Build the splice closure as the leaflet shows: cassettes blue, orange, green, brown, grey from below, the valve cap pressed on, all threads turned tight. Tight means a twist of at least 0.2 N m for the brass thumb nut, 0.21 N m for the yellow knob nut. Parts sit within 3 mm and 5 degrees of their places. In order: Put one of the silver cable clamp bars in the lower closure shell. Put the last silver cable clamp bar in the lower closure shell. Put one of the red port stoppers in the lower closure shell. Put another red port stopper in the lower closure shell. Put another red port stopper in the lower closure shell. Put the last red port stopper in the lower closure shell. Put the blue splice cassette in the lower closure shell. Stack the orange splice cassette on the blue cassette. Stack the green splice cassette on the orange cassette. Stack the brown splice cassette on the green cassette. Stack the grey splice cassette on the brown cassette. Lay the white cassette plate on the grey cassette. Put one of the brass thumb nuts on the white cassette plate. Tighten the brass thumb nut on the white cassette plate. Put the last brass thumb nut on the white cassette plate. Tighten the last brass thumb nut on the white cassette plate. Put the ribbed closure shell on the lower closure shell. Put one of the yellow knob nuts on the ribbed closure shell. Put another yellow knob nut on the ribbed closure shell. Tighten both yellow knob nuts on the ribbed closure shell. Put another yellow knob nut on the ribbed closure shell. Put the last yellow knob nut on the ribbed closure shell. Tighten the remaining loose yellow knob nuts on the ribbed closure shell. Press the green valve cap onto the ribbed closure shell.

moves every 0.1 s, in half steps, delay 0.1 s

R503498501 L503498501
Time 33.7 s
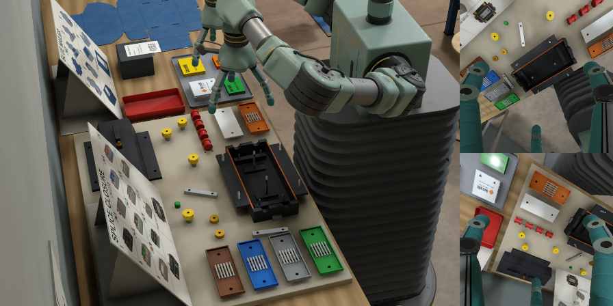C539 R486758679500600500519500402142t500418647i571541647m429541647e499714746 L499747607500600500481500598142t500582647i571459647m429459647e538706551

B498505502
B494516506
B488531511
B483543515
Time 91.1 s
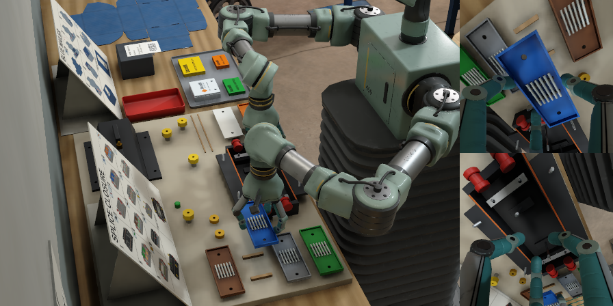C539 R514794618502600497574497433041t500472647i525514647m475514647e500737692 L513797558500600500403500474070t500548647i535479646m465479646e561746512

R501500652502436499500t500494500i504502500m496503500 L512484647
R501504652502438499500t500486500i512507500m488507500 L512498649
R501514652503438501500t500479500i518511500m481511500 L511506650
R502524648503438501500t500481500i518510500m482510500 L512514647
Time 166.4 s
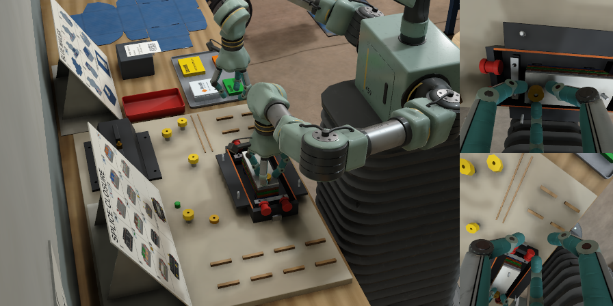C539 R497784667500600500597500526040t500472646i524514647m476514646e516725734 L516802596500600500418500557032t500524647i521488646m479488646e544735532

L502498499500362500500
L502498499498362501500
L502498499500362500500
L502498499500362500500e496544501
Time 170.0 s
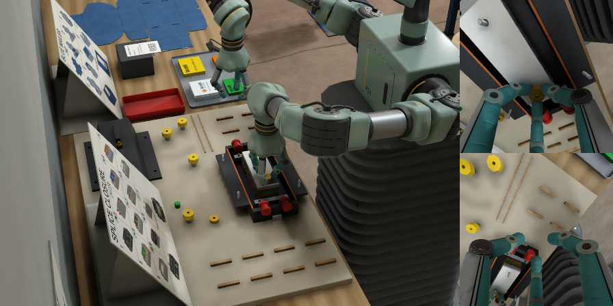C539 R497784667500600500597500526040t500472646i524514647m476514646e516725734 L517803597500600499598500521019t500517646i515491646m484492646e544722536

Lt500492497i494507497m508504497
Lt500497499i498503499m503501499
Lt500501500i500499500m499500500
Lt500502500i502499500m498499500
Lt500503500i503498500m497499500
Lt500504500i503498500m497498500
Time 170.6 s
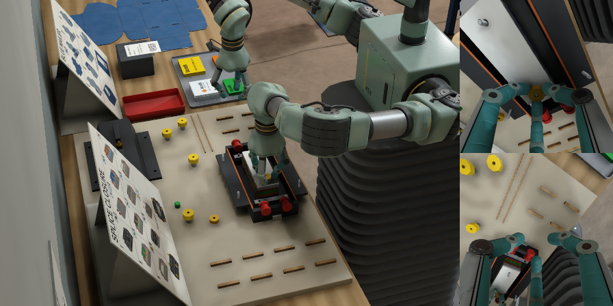C539 R497784667500600500597500526040t500472646i524514647m476514646e516725734 L517802597500600499598500521024t500520647i517489646m482491646e544722536

Lm498499500
Lt500503500i502499500m499499500
Lt500502500i502500500m499499500
Li502500500
L502498499500492500500m499499500
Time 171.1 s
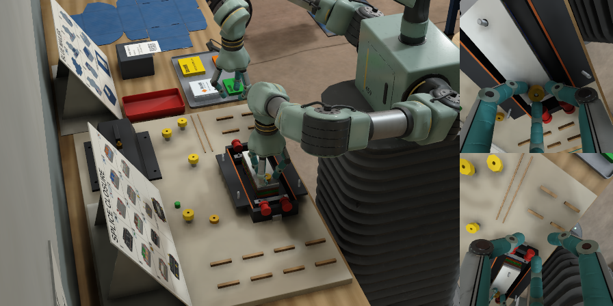C539 R497784667500600500597500526040t500472646i524514647m476514646e516725734 L517802597500600499598500521031t500524647i520488646m479489646e544722536

L502498499500456500500
L502498499501412502500m500499500
L502498499501382502500
L502496499501372502500
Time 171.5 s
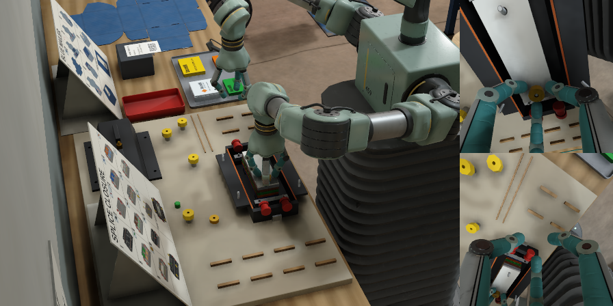C539 R497784667500600500597500526040t500472646i524514647m476514646e516725734 L517802597500600499586500552032t500524647i521488646m479488646e544723536

L504496499500370500500
L504498499500370500500
L502498499501370502500
L502498499501370502500
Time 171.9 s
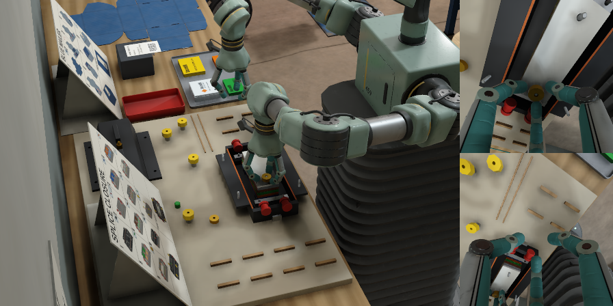C539 R497784667500600500597500526040t500472646i524514647m476514646e516725734 L517802597500600499512500599032t500524647i521488646m479488646e544727534

L502498499501370502500
L504498499500370500500t500495499i497502500m503502500
L503498497500370500500i496502500
L502496499500372500500t500495500m503502500e496538495
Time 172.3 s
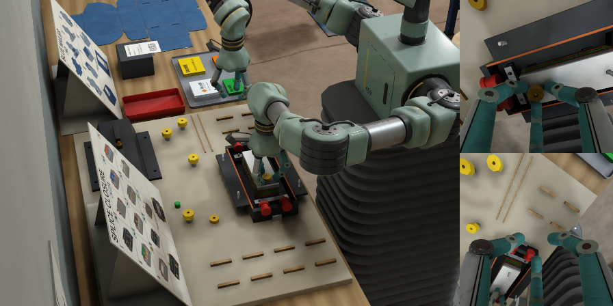C539 R497784667500600500597500526040t500472646i524514647m476514647e516725734 L517802597500600500445500584029t500522646i520489646m480489646e544731533

L502498499501372502500t500496500i496502500m504502500
L502498499501386502500t500496500i496502500
L504498499500460500500t500497500i501500500m504502500
L504498499500548500500t500495498i494503497m506504497
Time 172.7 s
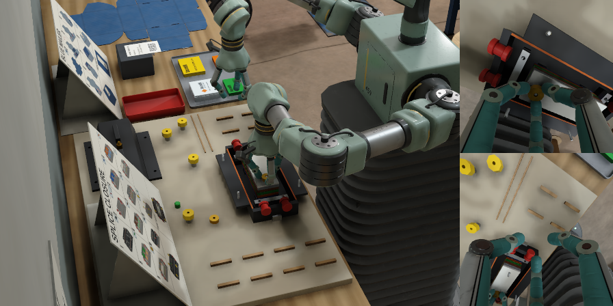C539 R497784667500600500597500526040t500472646i524514647m476514647e516725734 L517802597500600500403500524022t500518647i517490647m484490647e543737532

L502498499500610500500t500486493i482510490m517511490
L502498499500630500500t500482490i476514485m523513485
L502498499500634500500t500485492i483513489m519509489
L504496499500634500500t500487493i487513491m518507490
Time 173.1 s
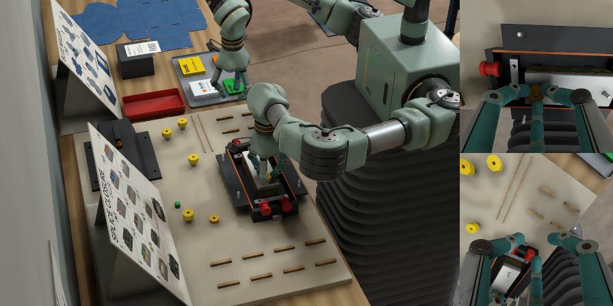C539 R497784667500600500597500526040t500472646i524514647m476514646e516725734 L516802596500600500435500576018t500516646i513489646m484493646e544734532

L504496501500634500500i489514492
L504496501500634500500t500486493i488515491m520506490
L504496499500636500500t500484491i485517488m523506487
L504496499500628500500t500482490i483519486m527507485
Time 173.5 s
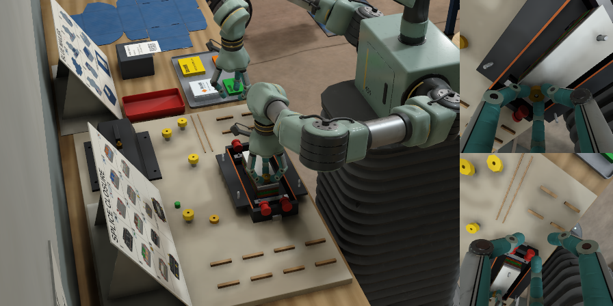C539 R497784667500600500597500526040t500472646i524514647m476514646e516725734 L516802597500600500522500598018t500516646i513490645m482496646e544728534

L505496496500590500500t500481490i482518486m529506484
L501496497t500481489i481521484m529502484
Li482524484m528499485
Lt499482490i484525484m528497486
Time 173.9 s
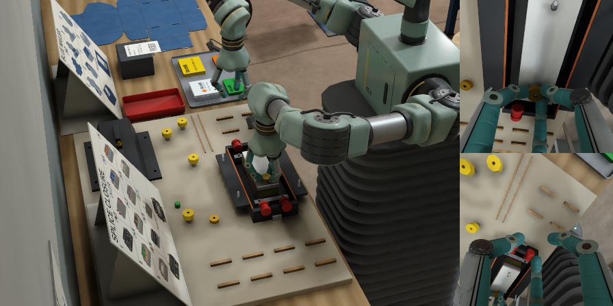C539 R497784667500600500597500526040t500472646i524514647m476514646e516725734 L517803597500600500558500582016t500515645i511487645m484500644e544726534

Li485526485m528496486
Lt500487493i485519488m522500489
Lt500495498i495507497m507500497
Lt500501500i500499500m499500500
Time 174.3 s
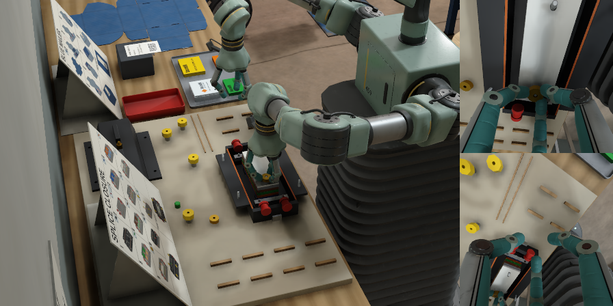C539 R497784667500600500597500526040t500472646i524514647m476514646e516725734 L517803597500600500558500582017t500515645i511487645m483500644e544726534

Lt500502500i502499500m499499500
Lt500503500i503499500m498497500
Lt500503500i504499500m498497500
Lt500505500i506500501m496493501
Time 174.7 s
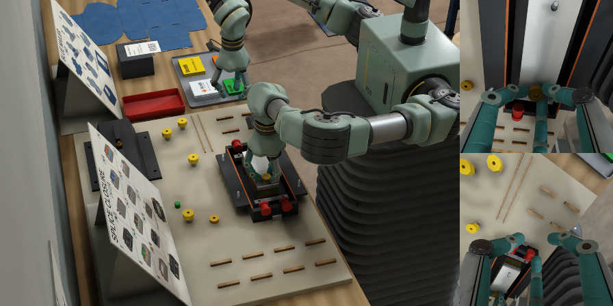C539 R497784667500600500597500526040t500472646i524514647m476514646e516725734 L517802597500600500558500582024t500519646i514485645m480498645e544725534

Li506502501m498491502
Lt500504501i505502501
Lm500495501
L504498499500496500500i502501500m501497500
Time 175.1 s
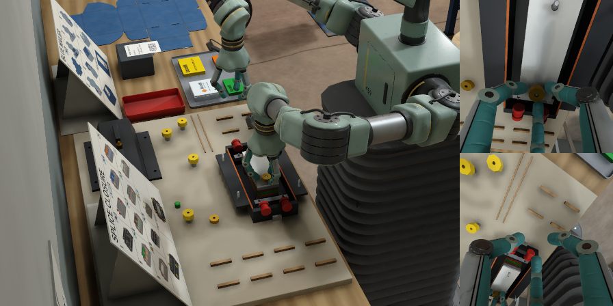C539 R497784667500600500597500526040t500472646i524514647m476514646e516725734 L516802597500600500558500582032t500524646i520487646m478490647e544725534

L504498499500470500500
L504498499500440500500t500496500i497503500m504501500
L502498499500418500500t500495500m504502500
L502498499500412500500t500495500i496502500m504502500
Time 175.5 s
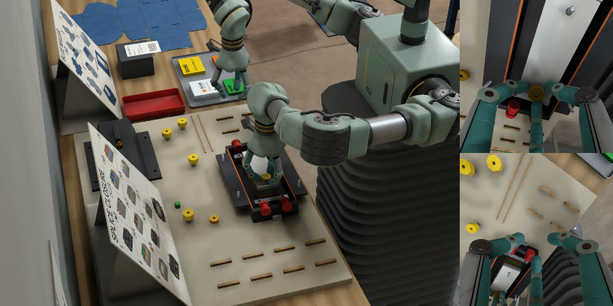C539 R497784667500600500597500526040t500472646i524514647m476514646e516725734 L517802596500600500532500595027t500521647i519489646m481489647e544727534

L502498499501410502500t500495500i496502500m504502500
L504498499501424502500t500496500i496502500m504502500
L504498499500486500500t500496498i495503498m505503498
L504498499500558500500t500487493i483509490m517510490
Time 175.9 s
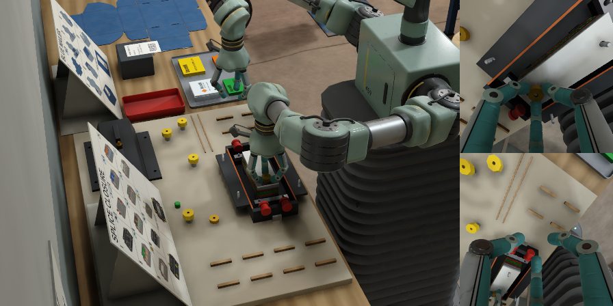C539 R497784667500600500597500526040t500472646i524514647m476514646e516725734 L517802597500600500490500599021t500518647i517491647m484490647e544729533

L502498499500610500500t500479488i473514482m525516482
L504496499500620500500t500481490i477513485m524513484
L504496499500586500500t500481490m526511484
Lt500484492i484516488m524505487
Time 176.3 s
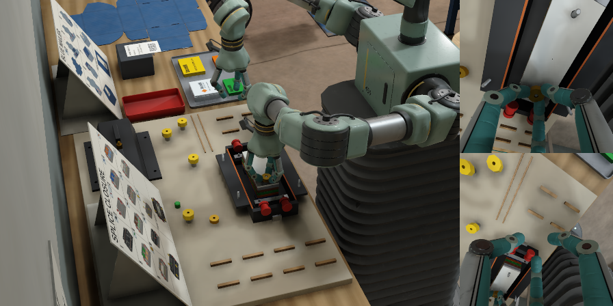C539 R497784667500600500597500526040t500472646i524514647m476514646e516725734 L517803597500600500551500586017t500516646i511487645m483497645e544726534

Lt500488493i489517490m521500490
Lt500486493i488520489m523500489
Lt500485492i486522487m526501487
Lt500483491i485523486m527501486
Lm528501486
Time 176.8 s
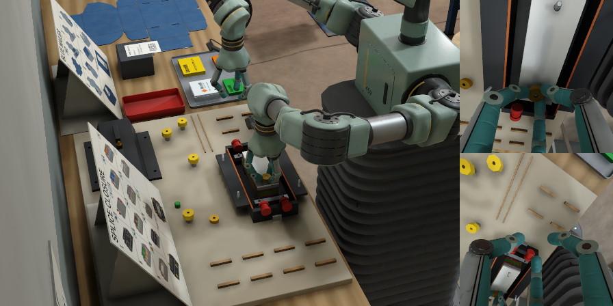C539 R497784667500600500597500526040t500472646i524514647m476514646e516725734 L517803597500600500555500584017t500516646i511487645m483497645e544726534

L502496499500514500500i486524486m528500486
L502496499500540500500
L502496499498548501500i486525486m528498486
L502496499498534501500
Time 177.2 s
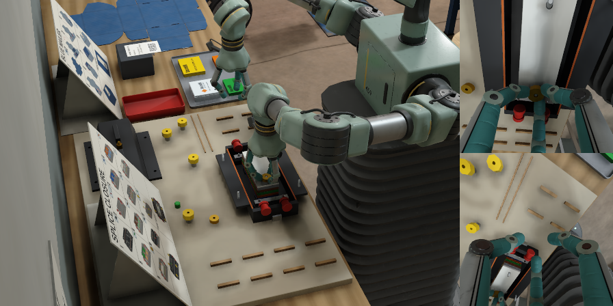C539 R497784667500600500597500526040t500472646i524514647m476514646e516725734 L517803596500600500565500576017t500516646i512488645m484497645e544725534

Lt499483491i487525485m528497486
hold
Lt499484491i487527485m529496486
hold
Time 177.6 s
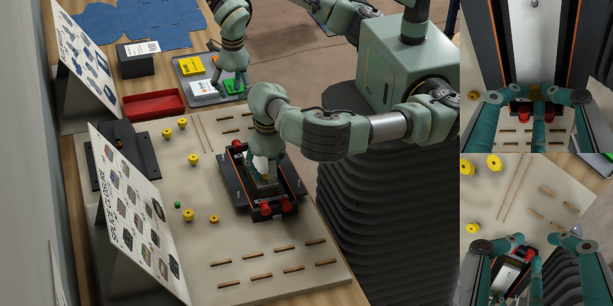C539 R497784667500600500597500526040t500472646i524514647m476514646e516725734 L517803596500600499572500569017t500516645i513488645m484496645e544724535

L500496500500516500500t499483490i486527484m529496485
L500496500500540500500t499483491m530496485
L500496500500548500500t499482490i483526483m530497484
L500496500500534500500t499481490i481526482m531497484
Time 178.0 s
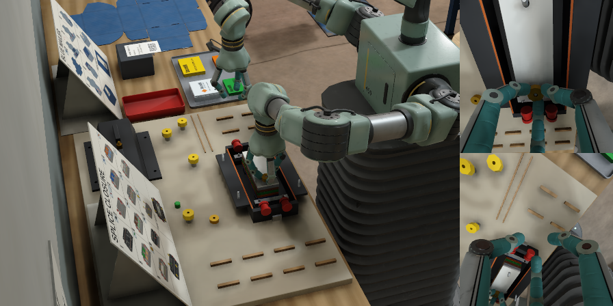C539 R497784667500600500597500526040t500472646i524514647m476514646e516725734 L517803596500600499583500556017t500516645i515491646m485495645e544724535

Lt499481490i482526482m531497483
hold
hold
L501496502501552502500t499482490m531497484
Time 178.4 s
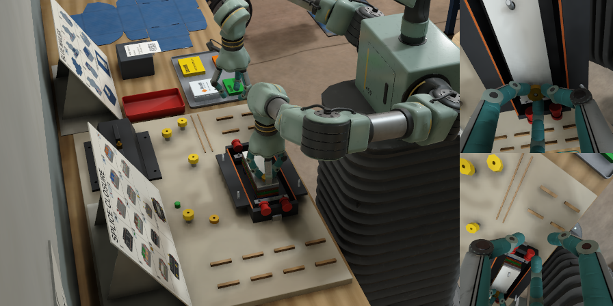C539 R497784667500600500597500526040t500472646i524514647m476514646e516725734 L517803596500600499586500552017t500516646i515491646m485495645e544723535

L501496502503592501500
L501496502500588500500
L501496502500548500500
Lt499480489i481528480m529499484
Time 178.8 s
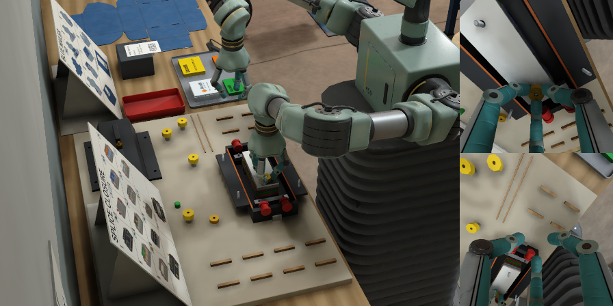C539 R497784667500600501597500526040t500472646i524514647m476514646e516725734 L516802596499600500599501513018t500518646i514491645m491486645e545722536

Lt499477488i482521484m508512494
Lt500483491i484495495m495515501
Lt500485492i486496496m494510503
Lt500492495i492494499m492504504
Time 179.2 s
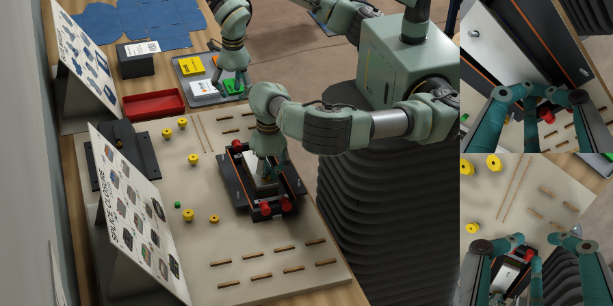C539 R497784667500600500597500526040t500472646i524514647m476514646e516725734 L518802597500600500600500509006t500512645i508509639m507496635e544722536

Lt500504499i503487504m482495508
Lt500512501i513482507m474490511
Li515480508m473491511
Lt500509501i515482507m473489510
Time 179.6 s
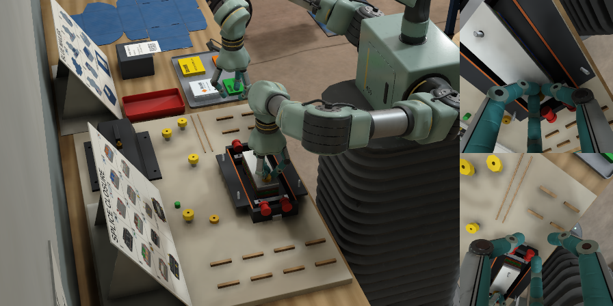C539 R497784667500600500597500526040t500472646i524514647m476514646e516725734 L517801597499600500600501509016t500522646i517495645m495494640e545721536

Lt500504501i506490503m473489509
Lt500501500i500497500m472488509
L504504492m471487509
L504492492t500499500m471487508
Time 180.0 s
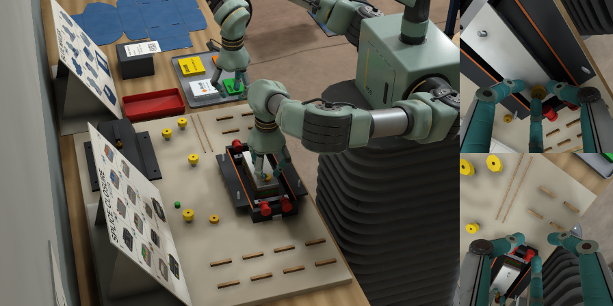C539 R497784667500600500597500526040t500472646i524514647m476514646e515725734 L516801598499600500600501509030t500525646i523487647m486492642e545721536

L504476492499496498500m471487508
L503460495502476499500m496497501
L504452499500450500500m512505498
L504456501500418500500m517507497
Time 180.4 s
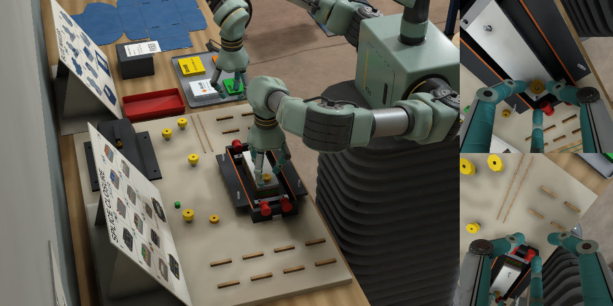C539 R496784667500600501597500526040t500472646i524514647m476514646e516725734 L516796596500600500598500522043t500525647i522487647m466482649e546718536

L504460501500394500500
L502464499500380500500
L502466499500374500500t500505500i504498500m499499499
L502466499500374500500m497498500
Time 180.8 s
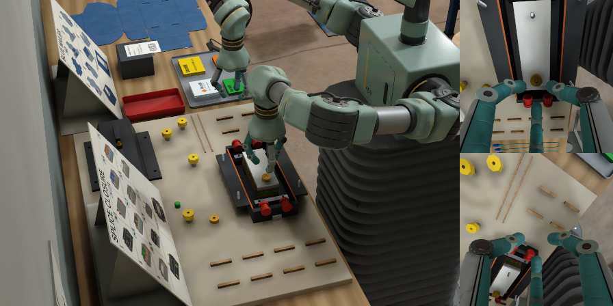C539 R497784667500600500597500526040t500472646i524514647m476514646e516725734 L516789597500600500561500579036t500526647i522487647m477487647e547716535

L504468499501380502500m497498500
L504472499501398502500
L504478499500422500500
L504486499500454500500
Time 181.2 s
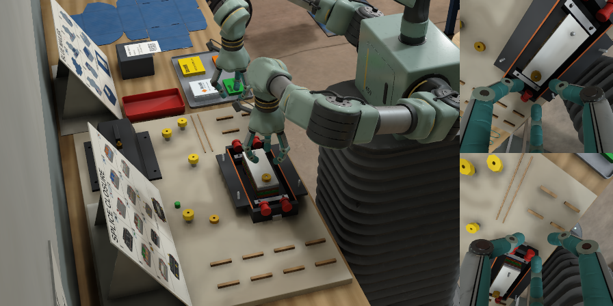C539 R497784667500600500597500526040t500472646i524514647m476514646e516725734 L517784597500600500500500600043t500530647i526485647m474485647e548715535

hold
hold
hold
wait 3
L502500499
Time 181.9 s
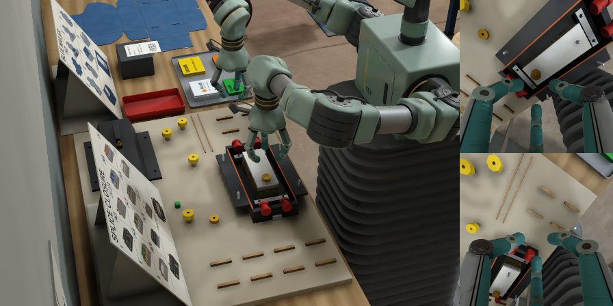C539 R497784667500600500597500526040t500472646i524514647m476514647e516725734 L517784597500600500491500600044t500530647i526485647m474485647e548715535

hold
hold
hold
B501500501
B506499511
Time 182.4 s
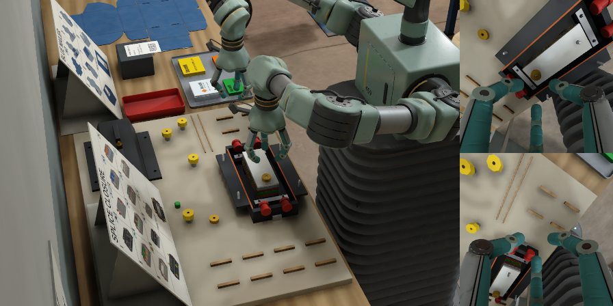C539 R497784667500600500597500526040t500472646i524514647m476514646e515725734 L517784597500600500491500600044t500530647i526485647m474485647e548715535

B516498528
B526498545
R494502494500500500500 L494502494 B530498551
B527498547
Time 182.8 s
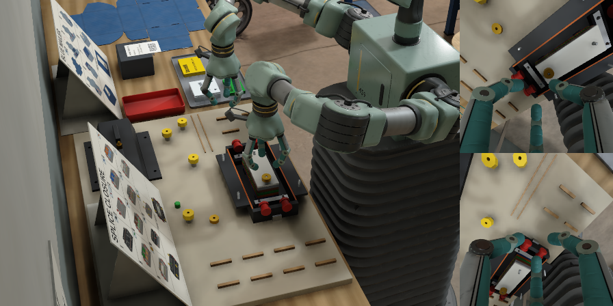C539 R487784655500600500594500534040t500472646i524514647m476514646e503725726 L514784587500600499482501598044t500530647i526485647m474485647e550715529

B519498533
hold
hold
hold
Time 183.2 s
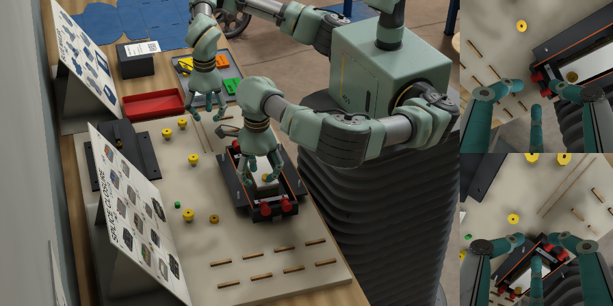C539 R479785643500600500591500542040t500472646i524514647m476514646e487725713 L511784577500600500475500597044t500530647i526485647m474485647e553715521

hold
hold
R494502494
hold
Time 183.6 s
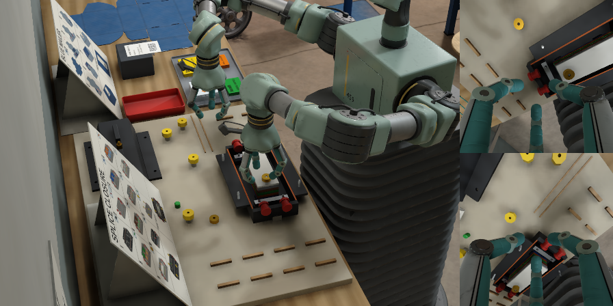C539 R480784643500600500591500541040t500472646i524514647m476514646e487725713 L511784578500600500475500597044t500530647i526485647m474485647e553715522

hold
hold
hold
hold
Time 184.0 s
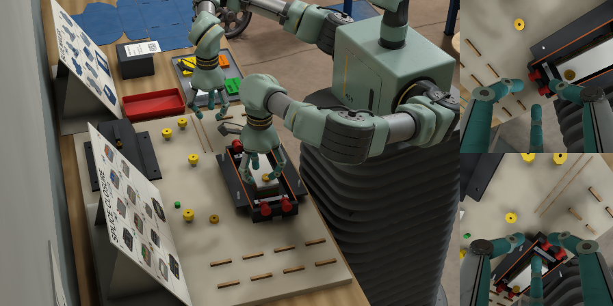C539 R480784644500600500591500541040t500472646i524514647m476514646e487725714 L512784578500600500475500597044t500530647i526485647m474485647e553715522

hold
R503508470 L513498469
R506518438 L529498437
R507532395 L547498394
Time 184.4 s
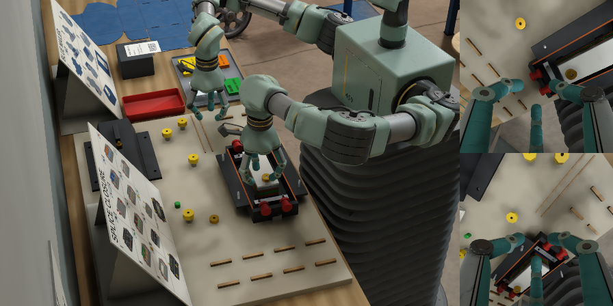C539 R480786640500600500591500542040t500472646i524514647m476514646e486726709 L513784574500600500475500597044t500530647i526485647m474485647e556715518

R509542365 L559500365
R510548350 L564500348
R510550348 L563500351
R508550349 L553498375
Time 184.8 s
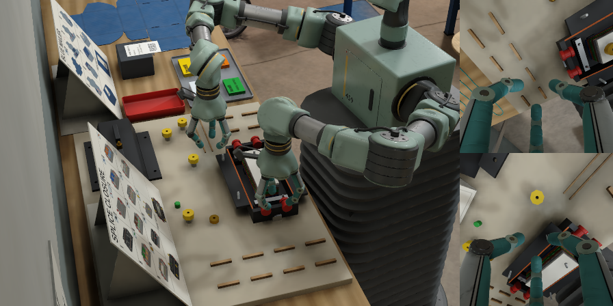C539 R481793618500600501591500542040t500472646i524514647m476514646e481729691 L522784551499600500475500597044t500530647i526485647m474485647e571716507

R508550351 L543498407
R508550351 L525496446
R506550358 L512498477499500498500
R504542377
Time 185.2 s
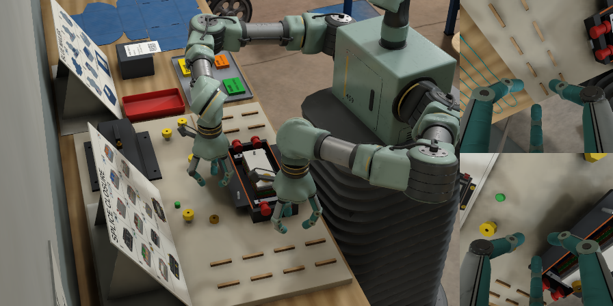C539 R482802590500600501591499541040t500472646i524514647m476514646e480735664 L529784535500600500475500597044t500530647i526485647m474485647e588718498

R503532407
R502516447
hold
hold
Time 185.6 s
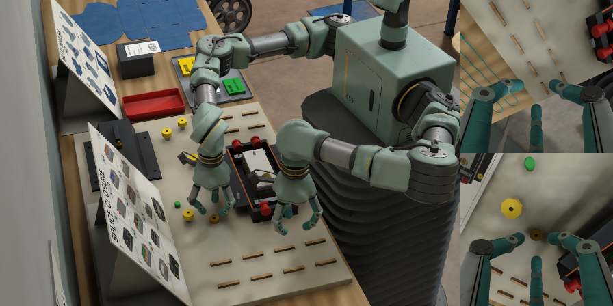C539 R483808574500600501591500541040t500472646i524514647m476514646e485740645 L529785535500600500475500597044t500530647i526485647m474485647e588718498

hold
hold
hold
hold
R499496504 L499496504
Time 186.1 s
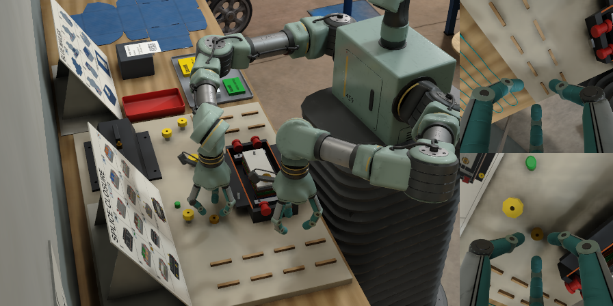C539 R483808574500600500591500541040t500472646i524514647m476514646e485740644 L529784535500600500475500597044t500530647i526485647m474485647e588718498

R500496506
hold
hold
hold
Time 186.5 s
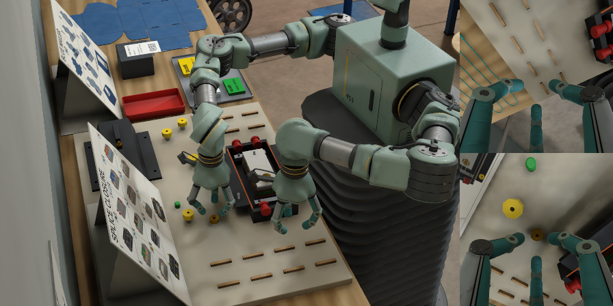C539 R482808575500600500591500541040t500472646i524514647m476514646e485740645 L528784535500600500475500597044t500530647i526485647m474485647e588718498

R501520502500498500500
R501542504
R501554504 L501498504
R501548504t500504500i496498500m503498500
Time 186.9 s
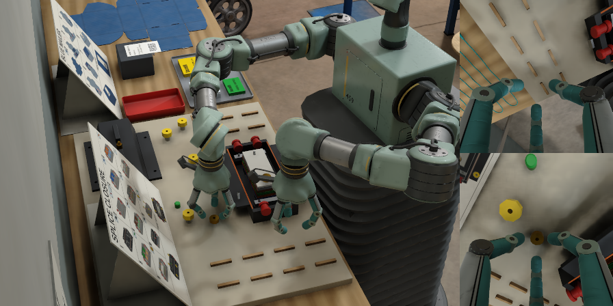C539 R482814575500600500591500542040t500472646i524514647m476514646e485744644 L528784535500600500475500597044t500530647i526485647m474485647e588718498

R501528504t500511500i491495500m509495500
R501512504t500503499i496497498m504497498
Rt500502500i498499500m502499500
Rt500501500i499500500m501500500
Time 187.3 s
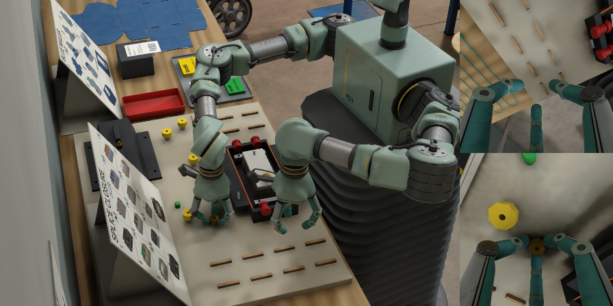C539 R482818575500600500591500542027t500478646i518510646m482510646e485747644 L528784535500600500475500597044t500530647i526485647m474485647e588718499

Rt500505499i495497499m505497499
Rt500509497i490494496m510494496
Rt500502500i499499500m501499500
Rt500501500i497499499m503499499
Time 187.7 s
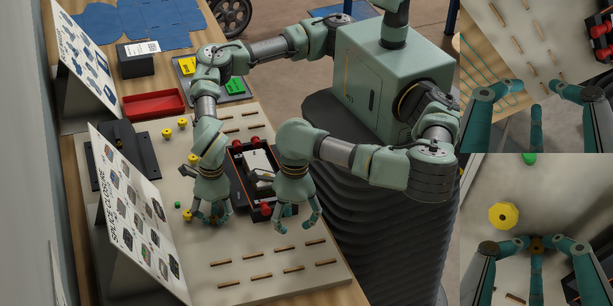C539 R482818575500600500591500542021t500482645i516509646m484509646e485747644 L528784535500600500475500597044t500530647i526485647m474485647e588718499

Rt500505498i493496497m507496497
Rt500508496i489494494m511494494
hold
Rt500508497i489494495
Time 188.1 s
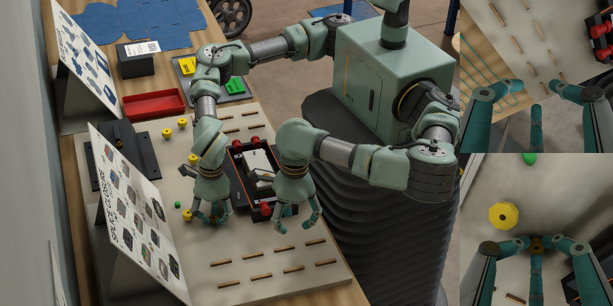C539 R482818575500600500591500542019t500482645i515509645m485508645e485747644 L528784535500600500475500597044t500530647i526485647m474485647e588718499

hold
hold
R503488503m510495496
R504476505500496500500
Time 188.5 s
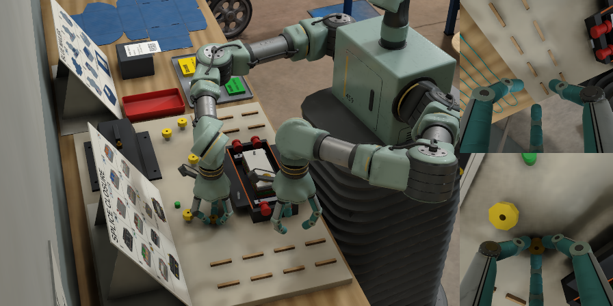C539 R482818575500600500591500542019t500482645i516509646m485508645e485747644 L528784535500600500475500597044t500530647i526485647m474485647e588718499

R513456521500476500500
R523442541500452500500
R538434568500420500500
R546432588499396498500
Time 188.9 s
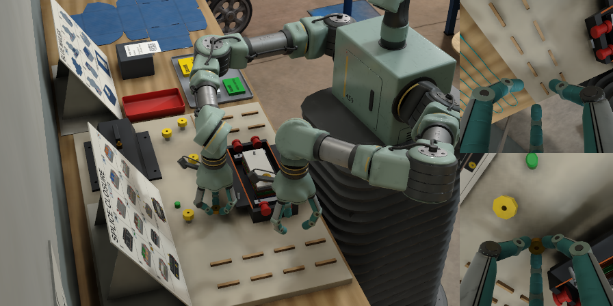C539 R485811579499600500581500558019t500483645i515509646m485508646e484742647 L528784535500600500475500597044t500530647i526485647m474485647e588718499

R555442602499382498500
R559456610502378499500
R564470614502378499500
R565478616502378499500
